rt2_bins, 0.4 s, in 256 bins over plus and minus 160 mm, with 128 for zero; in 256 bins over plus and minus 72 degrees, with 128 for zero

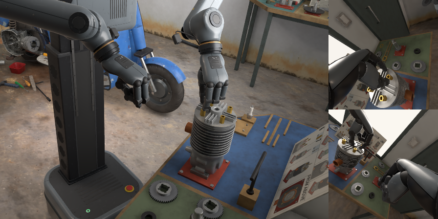R 534 -165 295, 13 5 -99, 92 37 14, 0, tips 24 44 81, 23 47 124, 6 44 75, -13 41 67. L 593 34 263, -1 1 -100, -91 41 1, 8, tips 16 -29 124, 25 -64 124, 6 -44 75, -13 -40 66. Base. Camera 1097 -606 755, -60 58 -55, 65 76 9

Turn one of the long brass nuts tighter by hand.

0 128 129 128 128 128 128 255 128 128 128 128 128 128 128 128 128 128 128 128 128 129 128 128 128 134 233 129 128 127 128 128 128 128 128 128 128 128 128 128 128 128
